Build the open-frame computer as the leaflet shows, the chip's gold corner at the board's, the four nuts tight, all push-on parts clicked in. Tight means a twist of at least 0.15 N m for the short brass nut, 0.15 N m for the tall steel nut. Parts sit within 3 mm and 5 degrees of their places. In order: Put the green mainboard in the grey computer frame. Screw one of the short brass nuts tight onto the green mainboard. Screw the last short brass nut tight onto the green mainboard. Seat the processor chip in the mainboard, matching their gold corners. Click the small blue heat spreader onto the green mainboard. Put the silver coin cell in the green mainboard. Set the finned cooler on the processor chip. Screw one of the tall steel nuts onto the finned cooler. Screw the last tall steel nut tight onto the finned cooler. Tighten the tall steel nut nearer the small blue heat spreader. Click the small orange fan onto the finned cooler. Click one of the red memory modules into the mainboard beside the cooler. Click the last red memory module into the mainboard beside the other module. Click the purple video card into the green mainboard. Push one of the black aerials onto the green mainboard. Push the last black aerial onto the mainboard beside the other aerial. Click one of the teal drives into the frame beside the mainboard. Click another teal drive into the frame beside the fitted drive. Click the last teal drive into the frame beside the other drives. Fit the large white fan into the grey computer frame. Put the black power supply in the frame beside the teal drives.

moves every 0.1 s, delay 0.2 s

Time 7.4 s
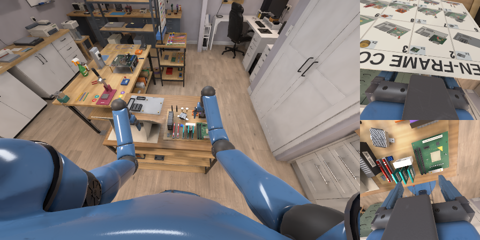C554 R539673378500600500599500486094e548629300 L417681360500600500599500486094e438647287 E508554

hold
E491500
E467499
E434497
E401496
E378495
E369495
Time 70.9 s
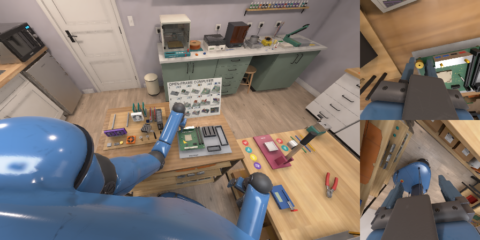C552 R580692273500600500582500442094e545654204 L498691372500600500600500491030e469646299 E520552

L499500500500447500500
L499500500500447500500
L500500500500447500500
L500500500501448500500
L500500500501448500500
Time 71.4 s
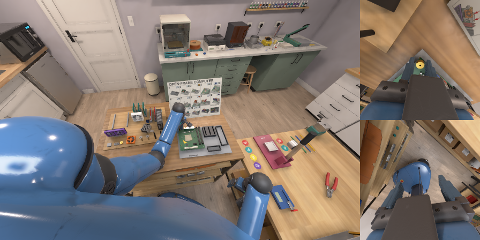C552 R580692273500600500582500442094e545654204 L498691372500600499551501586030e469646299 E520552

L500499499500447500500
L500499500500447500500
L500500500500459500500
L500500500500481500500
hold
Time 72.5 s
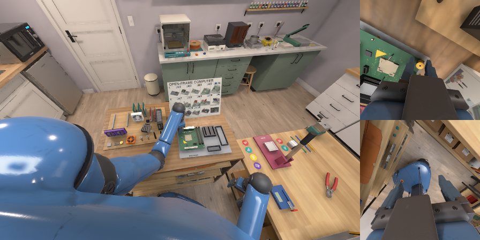C552 R580692273500600500582500442094e545654204 L498691372500600500456500590026e469646299 E520552

hold
L500499499500513500500
L500499499500534500500
L500499499500548500500
L500499499500553500500
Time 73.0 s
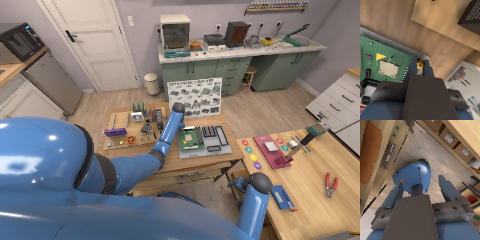C552 R580692273500600500582500442094e545654204 L498691372500600500489500599019e469646299 E520552

L501499499500553500500
L501499499500553500500
L500499499500553500500
L500499498500553500500
L500499498500553500500
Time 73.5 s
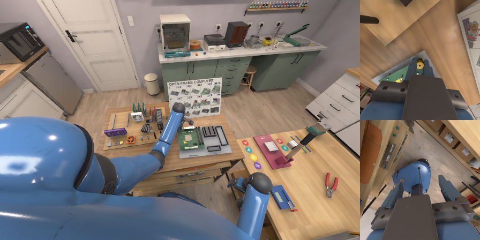C552 R580692273500600500582500442094e546654204 L498691372500600500573500568019e469646299 E520552

L500499498499553500500
L500499498499553500500
L500499498499553500500
L500499498500553500500
L500499498500553500500
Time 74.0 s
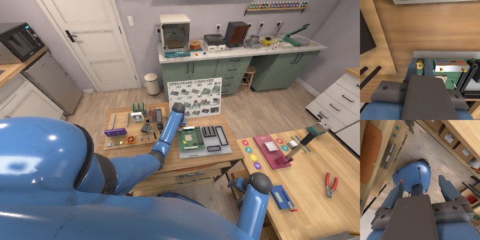C552 R580692273500600500582500442094e545654204 L498691372500600500596500473019e469646299 E520552

L500499498499553500500
L500499498500553501500
L500499498500553500500
L500499498499553500500
L500499499500553500500
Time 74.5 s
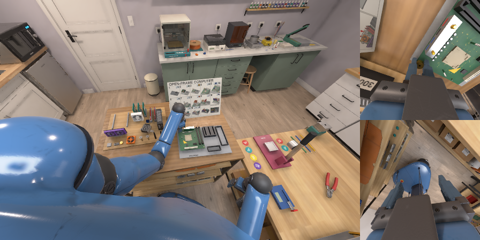C552 R580692273500600500582500442094e545654204 L498691372500600500517500402019e469646298 E520552

L500499499500553500500
L500499499500553500500
L500499499500553500500
L500499499500553500500
L500499499500553500500
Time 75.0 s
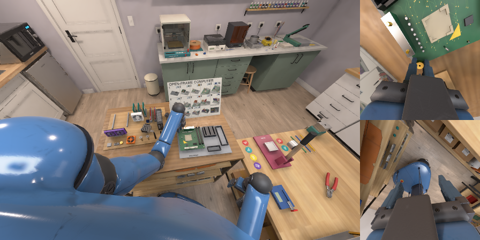C552 R580692273500600500582500442094e545654204 L498691372500600500425500434019e469646299 E520552

L500499499500553500500
L500499499500553500500
L500499499500541500500
L500499499500519500500
hold
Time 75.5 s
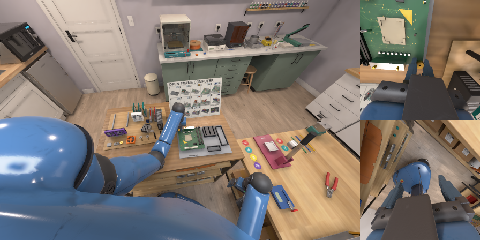C552 R580692273500600500582500442094e546654204 L498691372500600500401500513019e469646299 E520552

hold
L500499499500500500511
hold
hold
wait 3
L500500500500496500500
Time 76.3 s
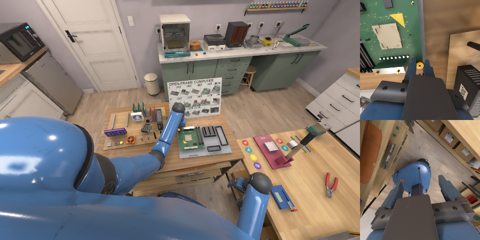C552 R580692273500600500582500442094e545654204 L498691372500600500401500517030e469646299 E520552

L500500500500477500500
L500500500500457500500
L500499500500448500500
L500499500500446500500
L500500500500446500500
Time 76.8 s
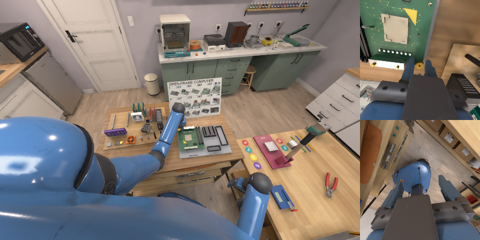C552 R580692273500600500582500442094e545654204 L498691372500600500404500472030e469646299 E520552

L500500500500447500500
L500500500500447500500
L500499500500446500500
L500499500500446500500
L500500500500446500500
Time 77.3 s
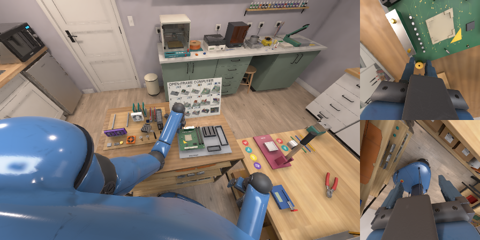C552 R580692273500600500582500442094e545654204 L498691372500600500476500403030e469646299 E520552

L500500500500446500500
L500500500499446500500
L500500500499447500500
L499499500500447500500
L500499500500446500500
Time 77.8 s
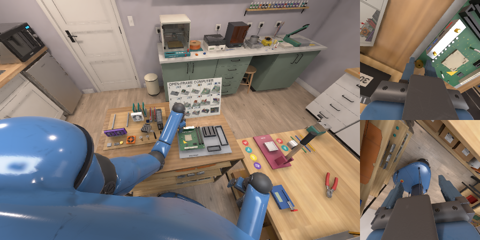C552 R580692273500600500582500442094e545654204 L498691372500600500572500430030e469646299 E520552

L500500499500446500500
L500500499500446500500
L500500500500446500500
L500500500500447500500
L500500500500447500500
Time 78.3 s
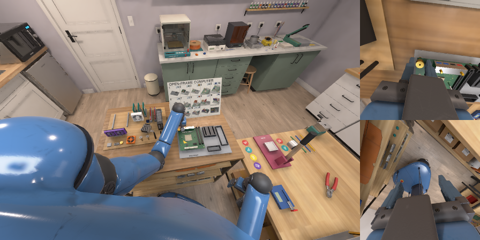C552 R580692273500600500582500442094e545654204 L498691372500600500593500537030e469646299 E520552

L500499500500446500500
L500499500500446500500
L500500500500446500500
L500500500500447500500
L500499500500447500500
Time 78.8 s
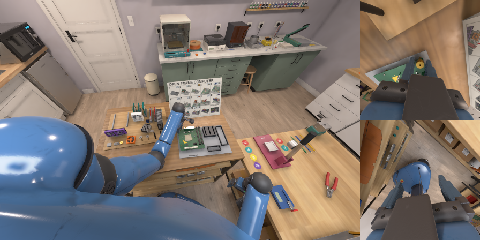C552 R580692273500600500582500442094e545654204 L498691372500600500515500599030e469646299 E520552

L500499500500450500500
L500500500500469500500
hold
L500500500500499500500
L500500500500500500470
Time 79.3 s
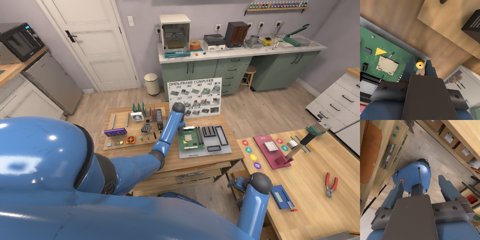C552 R580692273500600500582500442094e545654204 L498691372500600499449501586030e469646299 E520552

hold
hold
hold
hold
hold
L500499499500504500500
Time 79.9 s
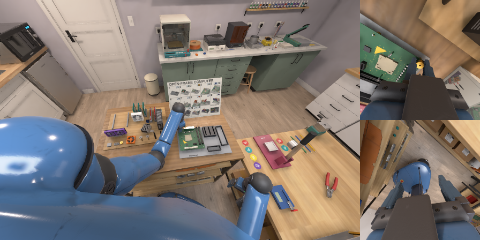C552 R580692273500600500582500442094e546654204 L498691372500600500449500586019e469646299 E520552

L500499499500523500500
L500499499500543500500
L500499499500551500500
L500499499500552500500
L500499499500552500500
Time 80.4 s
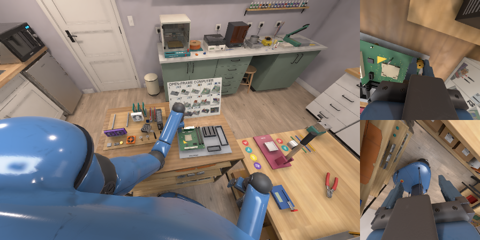C552 R580692273500600500582500442094e545654204 L498691372500600500502500600019e469646299 E520552

L500499499500552500500
L500499499500553500500
L500499499500553500500
L500499499500553500500
L500499499500553500500
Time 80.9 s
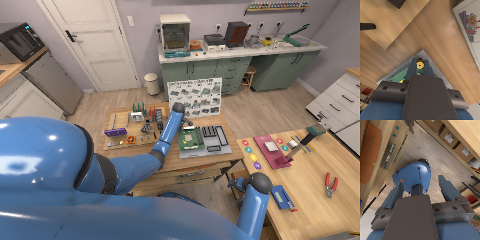C552 R580692273500600500582500442094e545654204 L498691372500600500580500560019e469646299 E520552

L500499499500553500500
L500499499500552500500
L500499499500552500500
L500499499500553500500
L500499499500553500500
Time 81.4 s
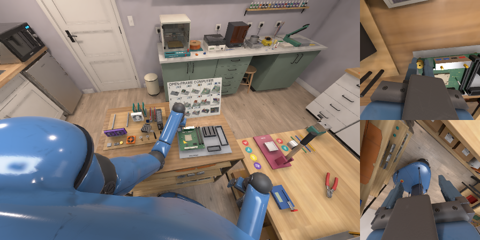C552 R580692273500600500582500442094e545654204 L498691372500600500589500454019e469646299 E520552

L500499499500552500500
L500499499500553500500
L500499499500553500500
L500499499500552500500
L500499499500553500500
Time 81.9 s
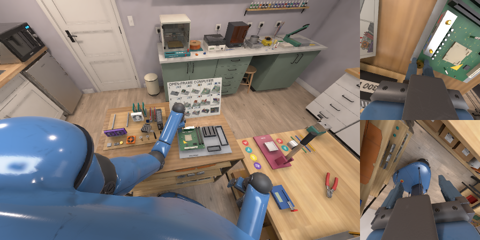C552 R580692273500600500582500442094e545654204 L498691372500600500507500400019e469646299 E520552

L500499499500553500500
L500499499500549500500
L500499499500530500500
L500499499500511500500
hold
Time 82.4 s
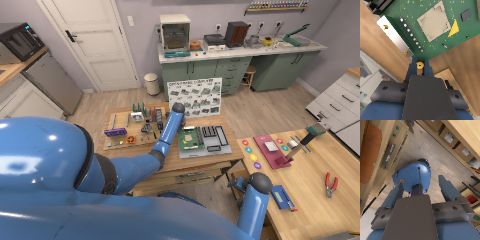C552 R580692273500600500582500442094e545654204 L498691372500600500429500430018e469646299 E520552

hold
L500499499500500500512
hold
hold
hold
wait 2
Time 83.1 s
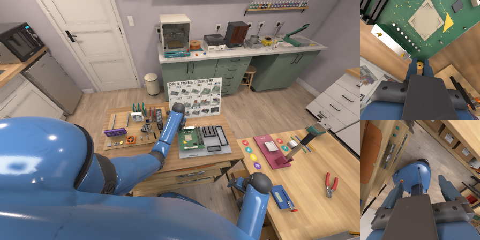C552 R580692273500600500582500442094e545654204 L498691372500600500428500431030e469646299 E520552

hold
hold
L500494500
L499486500
L498477500503500499500
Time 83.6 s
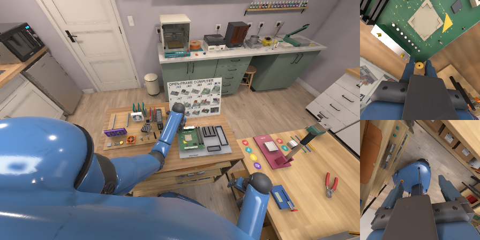C552 R580692273500600500582500442094e545654204 L498689372500600500428500431030e469646299 E520552

L494470500507499498503
L482471498509495497500
L469475495510491496500
L460479493510488496500
L455481491508487497500
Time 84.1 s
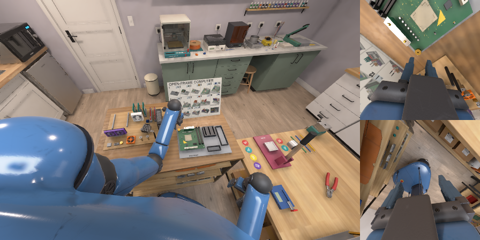C552 R579692273500600500582500442094e545654204 L488674371505599516435515426033e465649293 E520552

L452485490506487498500
L451490490504486499500
L450495490502486500500
L449500489501486501500
L449505488499486501500
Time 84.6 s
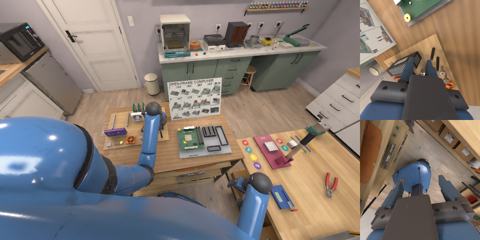C552 R580692273500600500582500442094e545654204 L461668365502597526457524413033e456653283 E520552

L449508488498486500500
L450512488497486500500
L451514488496486501500
L451515487496486500500
L451514487495486500500
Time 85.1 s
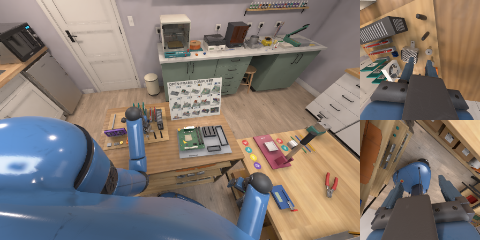C552 R580692273500600500582500442094e546654204 L433674358496598521482520404033e451655277 E520552

L451514487494486499500
L451514487495486499500
L452515487495487499500
L454514488494487498500
L464514490494489497500
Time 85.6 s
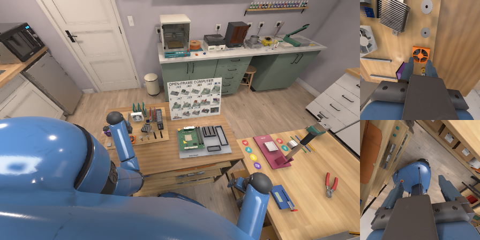C552 R580692273500600500582500442094e545654204 L409681351495599511505512401033e445654279 E520552

L475513492494493497500
L487509495495496498500
L496504498496498498500
L500502500497500499500
hold
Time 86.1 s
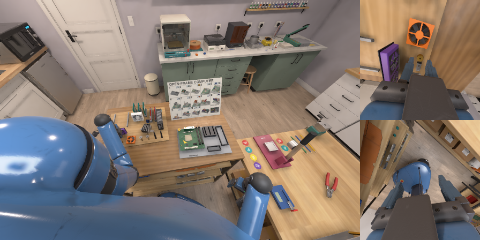C552 R580692273500600500582500442094e546654204 L397687348500600501518501402033e439652283 E520552

hold
hold
L500504499
L500509499
L500513500
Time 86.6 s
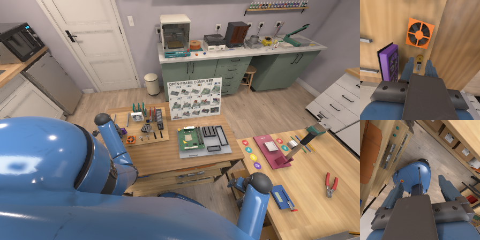C552 R580692273500600500582500442094e546654204 L397688348500600500518500402033e439652284 E520552

L500515500
L500514500
L500510500
L500505500
hold
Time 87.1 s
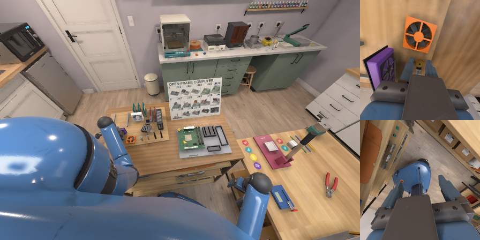C552 R580692273500600500582500442094e546654204 L397695348500600500518500402033e440652282 E520552

hold
L500499500500500500467
hold
L500500500
hold
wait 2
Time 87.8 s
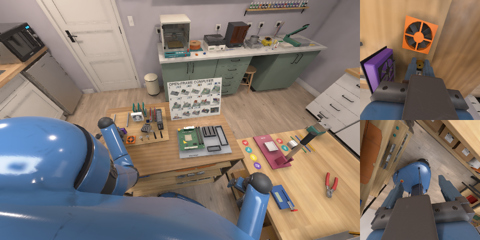C552 R580692273500600500582500442094e545654204 L397695348500600500518500402019e440652282 E520552

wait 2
L500493500
L501486500501500500500
L506482500502502501500
L514480499503504502500
L525482499505507503500
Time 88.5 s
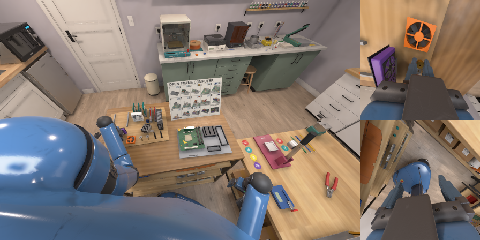C552 R580692273500600500582500442094e546654204 L399689348499600502516502401019e440653282 E520552

L535485500506510504500
L545486499506513503500
L550486498505515502500
L552488498504515501500
L553491498502515500500
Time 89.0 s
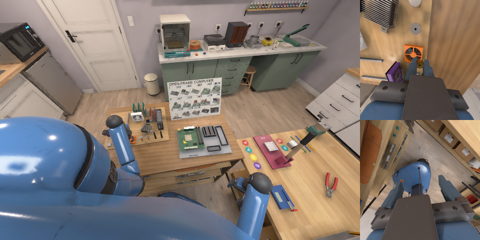C552 R580692273500600500582500442094e545654204 L419681347494599512495512401019e449655272 E520552

L554495498501516499500
L555498498501516499500
L555501497500516499500
L555502497499516499500
L555501497499516498500
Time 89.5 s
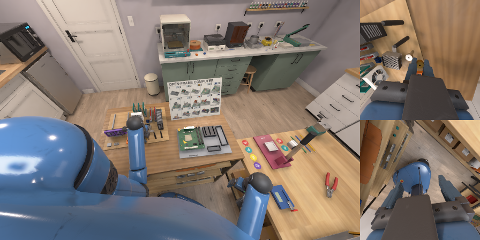C552 R580692273500600500582500442094e546654204 L449679346498599516466514407019e454656265 E520552

L555501497499516498500
L555502497499516499500
L555502497499516499500
L555501497499516499500
L555501497499516499500
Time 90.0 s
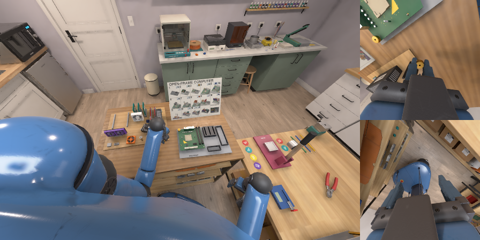C552 R580692273500600500582500442094e546654204 L480679344504599514439513422019e456656267 E520552

L555502497499516500500
L555502497498516500500
L555501497498516500500
L555501497498515501500
L555501496497515502500
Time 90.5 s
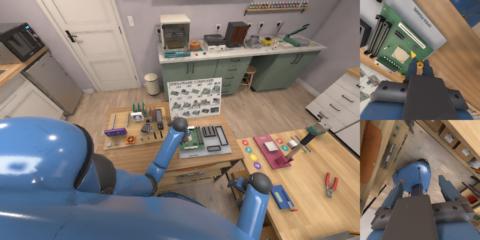C552 R580692273500600500582500442094e546654204 L513680341506599509416510446019e465654276 E520552

L554502496497516502500
L550504497497515503500
L543507497496512503500
L527510498496508503500
L512511499497504502500
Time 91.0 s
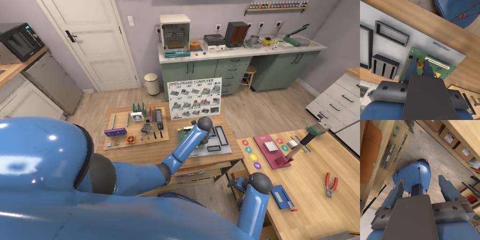C552 R579692273500600500582500442094e545654204 L538683339502600502405503468019e481648286 E520552

L503506500499501501500
hold
L500500500
hold
hold
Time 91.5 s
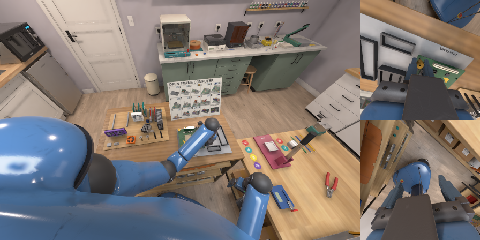C552 R580692273500600500582500442094e546654204 L541686339500600500404500471019e484647287 E520552

L500503501
L500506501
L499505500
L500504500
L500504500
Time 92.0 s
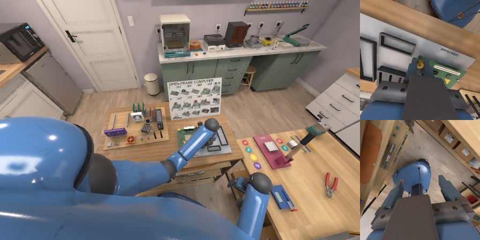C552 R580692273500600500582500442094e545654204 L541688339500600500404500471019e483647287 E520552

L500505500
L500506500
L500505500
hold
hold
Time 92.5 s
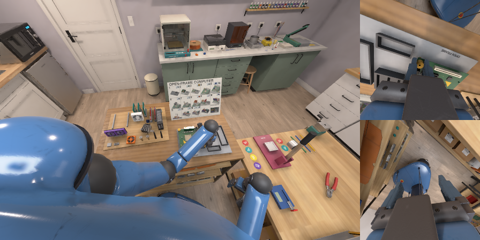C552 R580692273500600500582500442094e546654204 L541690339500600500404500471019e483647287 E520552

L501503501500500500510
L501503501500500500506
hold
hold
L500495500
L499488499
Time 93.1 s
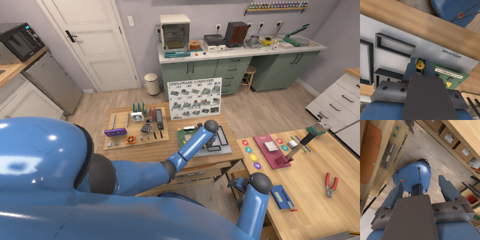C552 R579692273500600500582500442094e545654204 L541691339500600500404500471025e483647287 E520552

L499487499
L500493499
hold
hold
L500500500500500500475
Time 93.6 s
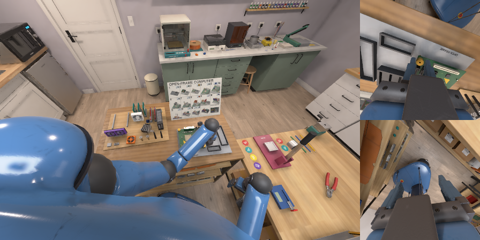C552 R580692273500600500582500442094e545654204 L541687339500600500404500471025e484647287 E520552

hold
hold
hold
hold
hold
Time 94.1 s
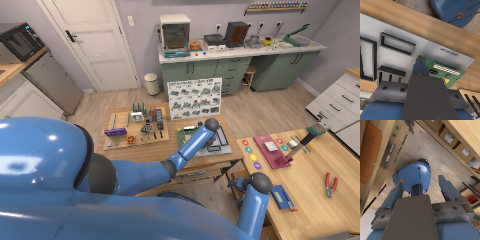C552 R580692273500600500582500442094e546654204 L541687339500600500404500471000e484647287 E520552

hold
L500503500
L500506500500503500500
L500505500500517500500
L500505500500532500500
L500505500500539500500
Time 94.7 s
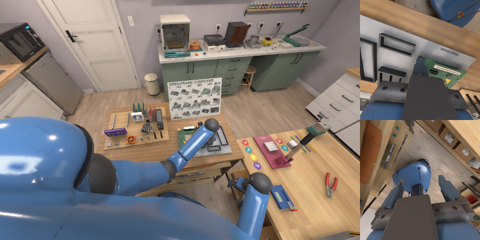C552 R580692274500600500582500442094e546654205 L541687340500600500402500482000e484647288 E520552

L500505500500540500500
L500505500500540500500
L500505500500537500500
L500505501500523500500
L500505501500509500500
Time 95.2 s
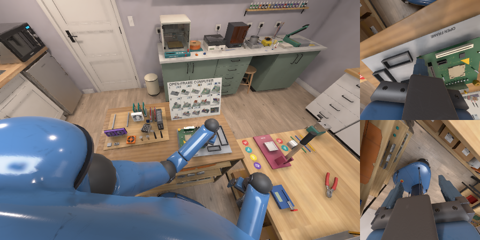C552 R580692274500600500582500442094e546654205 L541687340500600500415500553000e484647288 E520552

hold
hold
L500502501
L500500501500496500500
L500499501500477500500
L500499500500456500500
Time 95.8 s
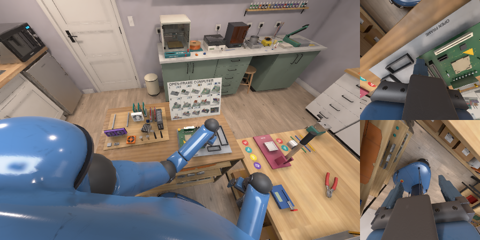C552 R580692273500600500582500442094e545654204 L541687339500600500418500557000e483647287 E520552

L500499500500448500500
L500499500500447500500
L500500500500446500500
L500500500500446500500
L500500500500446500500
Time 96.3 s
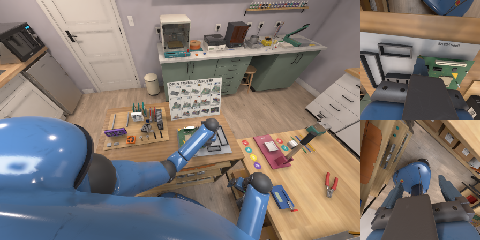C552 R580691273500600500582500442094e546654204 L541687339500600500403500476000e483647288 E520552

L500500500500447500500
L500500499500447500500
L500500499500446500500
L500499500500446500500
L500499500500447500500
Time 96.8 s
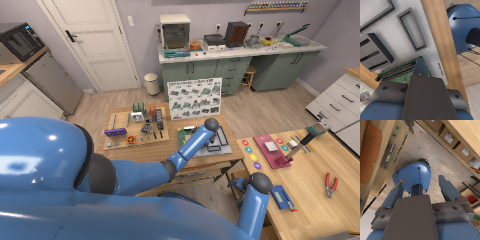C552 R580692273500600500582500442094e545654204 L541687339500600500482500402000e483647287 E520552

L500500500500446500500
L500500500500446500500
L500500500500447500500
L500500500500447500500
L500500500500446500500
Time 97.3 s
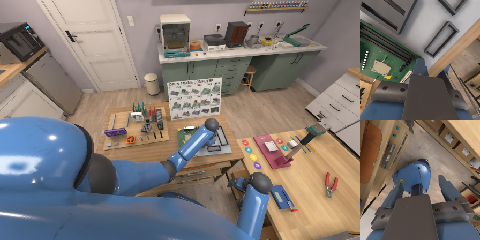C552 R580692273500600500582500442094e545654204 L541687339500600500575500434000e483647287 E520552

L500500500500446500500
L500500500500446500500
L500499500500446500500
L499499500500447499500
L499500500500447499500
